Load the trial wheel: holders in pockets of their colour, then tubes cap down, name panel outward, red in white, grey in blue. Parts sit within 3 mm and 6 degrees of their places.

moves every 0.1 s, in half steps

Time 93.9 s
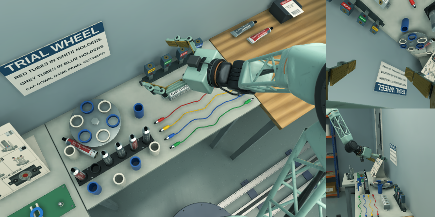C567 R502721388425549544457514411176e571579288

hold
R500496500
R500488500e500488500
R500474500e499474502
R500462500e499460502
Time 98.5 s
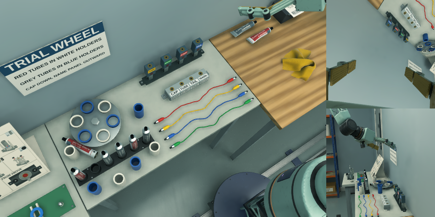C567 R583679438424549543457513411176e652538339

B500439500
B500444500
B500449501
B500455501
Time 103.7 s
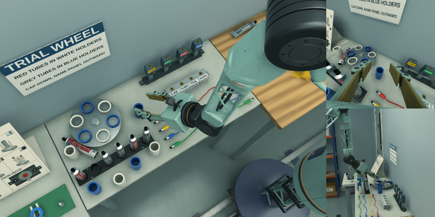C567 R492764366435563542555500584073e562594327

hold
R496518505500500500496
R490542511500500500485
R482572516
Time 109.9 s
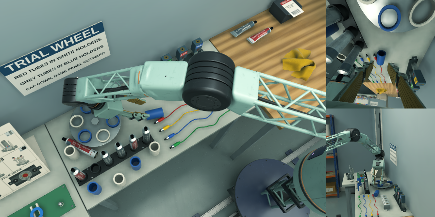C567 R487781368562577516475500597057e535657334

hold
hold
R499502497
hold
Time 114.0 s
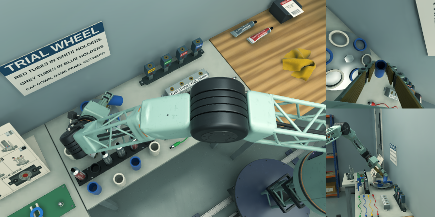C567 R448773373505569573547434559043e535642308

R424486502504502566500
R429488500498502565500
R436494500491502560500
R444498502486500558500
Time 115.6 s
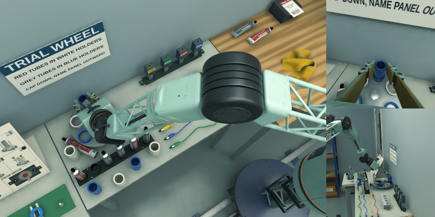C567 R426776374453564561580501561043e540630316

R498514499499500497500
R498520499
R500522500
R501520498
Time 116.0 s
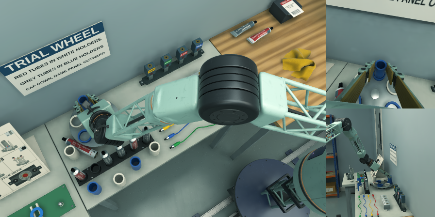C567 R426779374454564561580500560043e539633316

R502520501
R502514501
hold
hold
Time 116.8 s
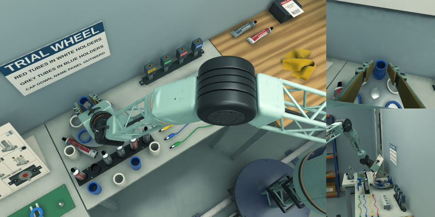C567 R426782374454565561580501560056e538635316

hold
hold
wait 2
R500484500
R498464499500498500500
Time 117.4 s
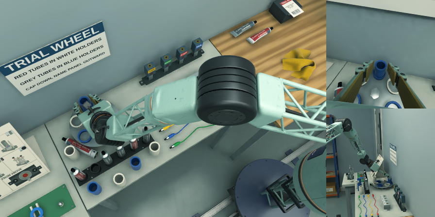C567 R426780374454565561580501560056e539634316

R500440496497494496500
R500434491493488492500
R497444479484478486500
R496464463479466483500
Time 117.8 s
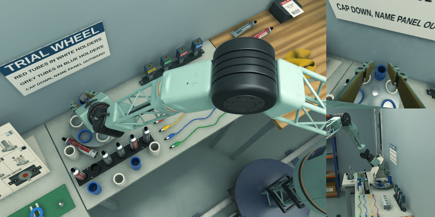C567 R426768371452571551572500569056e544622318

R495480454479458483500
R496490456485456489500
R496498458491458491500
R497506459493458492500
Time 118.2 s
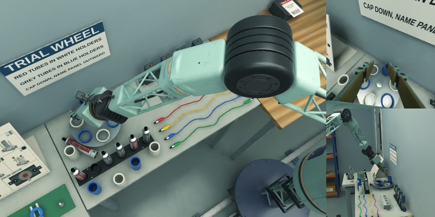C567 R425767361446578531550500587056e549613323

R496504463494460495500
R498502472495468497500
R498502477496476498500
R497504479498478499500
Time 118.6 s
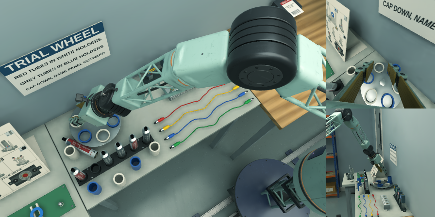C567 R424767356443580518531501595057e550612327

R499504484498482499500
R500504491497488501500
R500502496
R501500498499496502500
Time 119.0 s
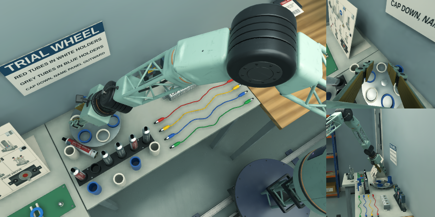C567 R424767354442580513524501597057e550612328

hold
R500500500
hold
hold
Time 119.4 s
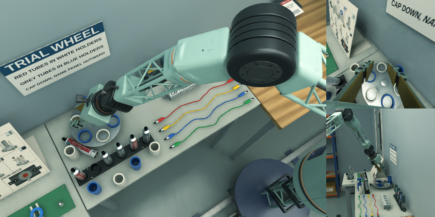C567 R424767354442580513523502597056e551612329

hold
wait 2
R497502488503486499500
R497504474504474497500
R498506472504468497500
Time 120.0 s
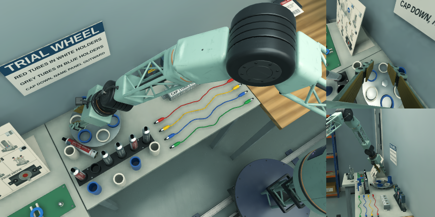C567 R423768351441581508512499599056e550612329

R497506474503470499500
R498504477503472499500
R498504477504472502500
R497502479504472502500
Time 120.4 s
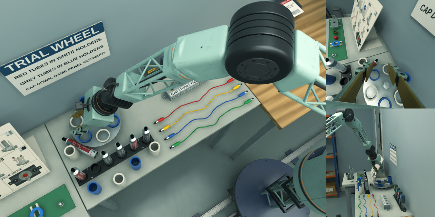C567 R423769346441581499492496600057e550613331

R497504479502472501500
R498506472499470502500
R499510464497466507500
R496510461495464511500
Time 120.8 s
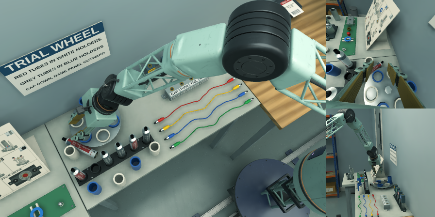C567 R423770339440579486470495595057e550615333

R495512455489468515500
R495510449482474520500
R495510449480482524500
R495508460483488523500
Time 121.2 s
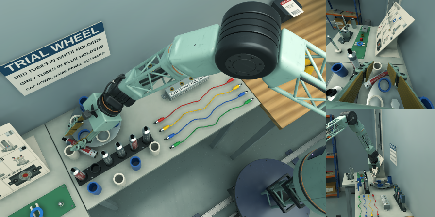C567 R422772329434569469456498590056e548620338

R496506471487494518500
R498502486
hold
hold
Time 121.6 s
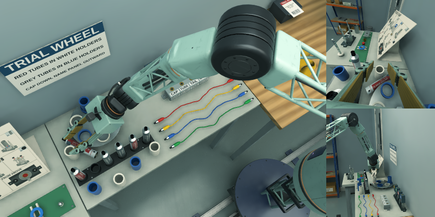C567 R421772327431564465455499589056e547623339

hold
hold
R495522497
R487546494
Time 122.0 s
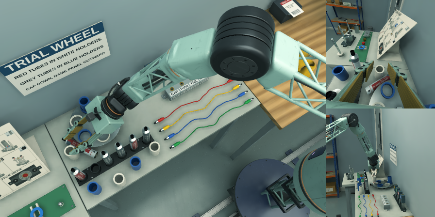C567 R420775327431564465454500589056e546625339

R478572490497500501500
R475578488
R480566491
R486544493
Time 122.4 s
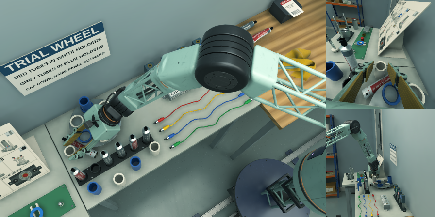C567 R416789324431563464454501589057e541639339

R495518497
R498506499
hold
R500498500502500501484
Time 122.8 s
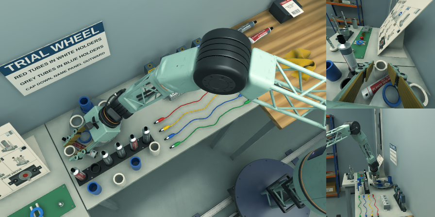C567 R416791324431563464454500589056e540641338

R500500500
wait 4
R500500500500500500496
hold
hold
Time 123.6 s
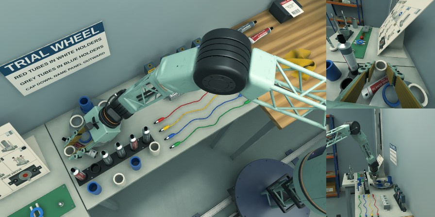C567 R416791324431563465454500589044e540641338

R500484500
R502464501
R505428504499504497500
R514406509499506497500
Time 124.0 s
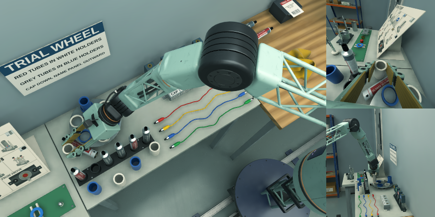C567 R416781325430562466456500590044e542635338

R528402516501508498500
R543416525501510498500
R561446535501512498500
R576474545499514497500
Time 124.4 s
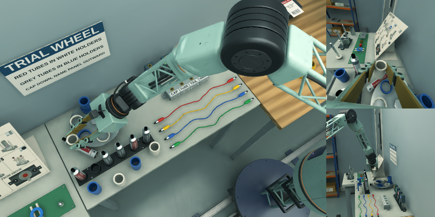C567 R426766330428563472464499593044e550616337

R590504554500514500500
R596530559498512499500
R584542551
R565542540499502497500
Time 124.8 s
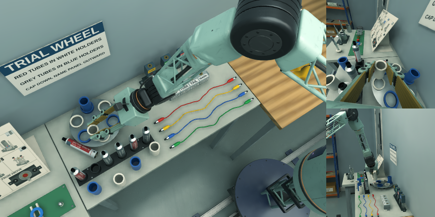C567 R444771341425562477471500596044e555611344

R538536522
R519526511
R505516503
hold
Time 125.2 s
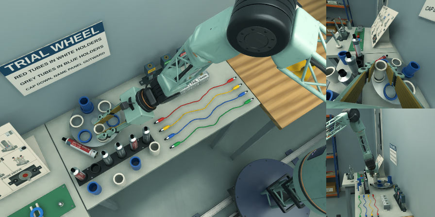C567 R447776343426563477471500596044e554614348

hold
hold
R500508500
R500518500
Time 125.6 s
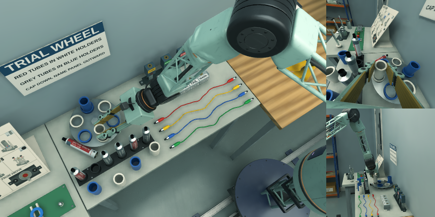C567 R447777343426564477471500596044e554614348

R500524500
R500522500
R499518502
R499518502
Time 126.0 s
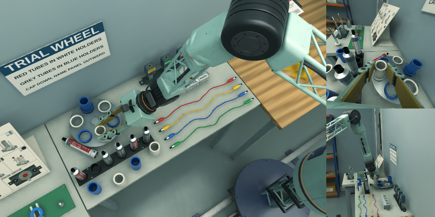C567 R447781343426563477471500596044e552618348

hold
hold
hold
hold
R500502500500500500513
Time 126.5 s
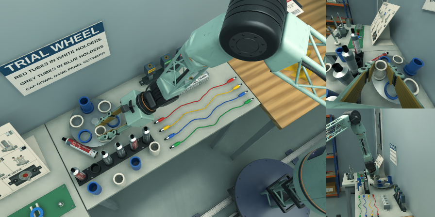C567 R447782343426563477471500596044e552619348

R500500500
hold
hold
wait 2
R506484501
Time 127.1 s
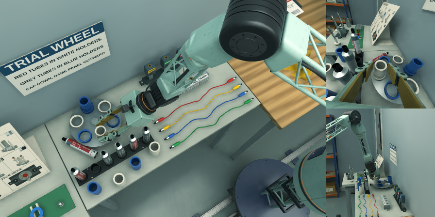C567 R447782343426563477471500596057e552619348

R513462502
R520436505500502500500
R528420507500504500500
R548406505501508498500
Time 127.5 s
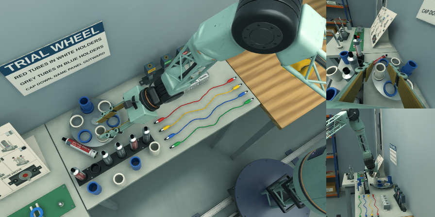C567 R451771344425563479472500596057e557609348

R570396502501514498500
R591400490501520498500
R605418479500526496500
R614446465500530496500
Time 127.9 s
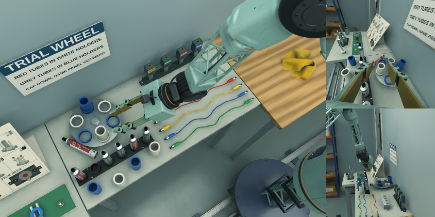C567 R468752343424564489486500599057e571587340

R617472458500532496500
R616502451500536496500
R615524448500538496500
R610550446500540496500
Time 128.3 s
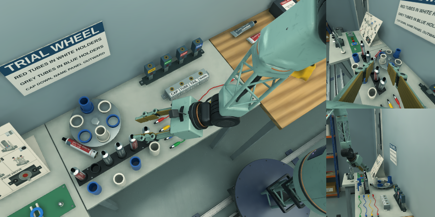C567 R492749333424565507510501600057e575578324

R601574450501540494500
R577592463503538495500
R551594476502532496500
R523578489502522496500
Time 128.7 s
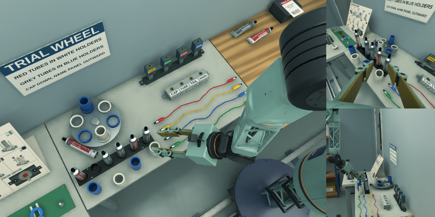C567 R509765326429566525534501594057e561591305

R506552496502512496500
R500524500
R499510502501502498500
hold
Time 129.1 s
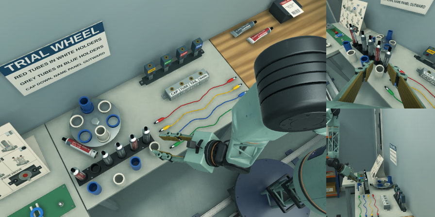C567 R509772325431567529539500592057e556598301

hold
hold
hold
R495522502
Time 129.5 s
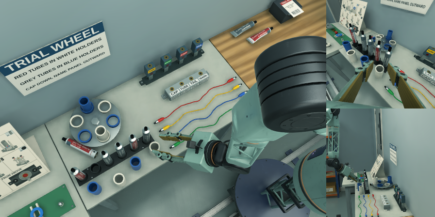C567 R509772325432567529539500592057e556598300

R488546506
R478572509
R476580509
R480566508
